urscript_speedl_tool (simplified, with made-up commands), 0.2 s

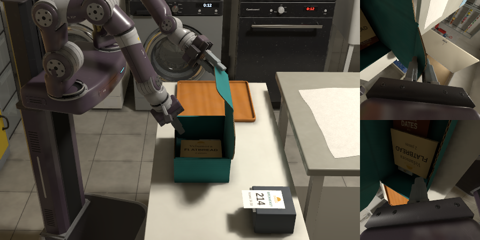R -4 892 1372, 43 88 19, -81 47 -35, 0. L 122 678 1383, 69 46 -55, 55 -83 -1, 17. Base. Camera 986, 0 53 85, 100 0 0

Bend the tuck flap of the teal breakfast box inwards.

right: speedl(in_tool([0.000, 0.000, 0.000, 0.00, 0.00, 0.00]), a=5)
right: rq_move(255)
left: speedl(in_tool([-0.017, -0.098, -0.027, -0.63, 0.01, 0.41]), a=5)
left: rq_move(232)
set_base([0.000, 0.000, 0.00])
